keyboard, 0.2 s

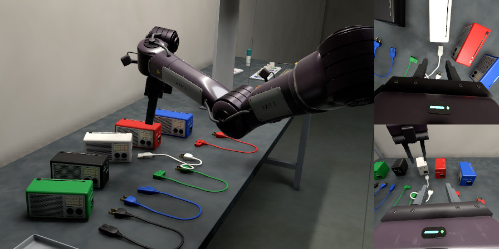R 116 388 1157, -92 34 19, 20 0 98, 46. L -82 387 1120, -14 99 0, 1 0 100, 46. Camera 1319, 2 34 94, 100 -5 0

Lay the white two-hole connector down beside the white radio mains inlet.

L> w1
